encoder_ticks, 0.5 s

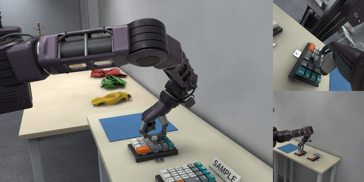R joints 103 40 -133 83 138 -81 -135, 423 -214 41, -1 1 -100, -92 38 1, 6, tips 14 25 90, 15 51 92, 6 38 53, -8 35 47, -18 35 43. Torso joints 669. Base. Camera -20 -859 428, 50 82 -29, 85 -53 -4
3217,2505,533,2997,3613,1125,517,6,14,25,90,15,51,92,6,38,53,-8,35,47,-18,35,43,669,0,0,2048

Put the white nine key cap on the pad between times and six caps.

3250,2457,447,2985,3630,1134,414,0,16,32,88,16,45,89,6,37,54,-8,35,47,-18,34,44,669,0,0,2048
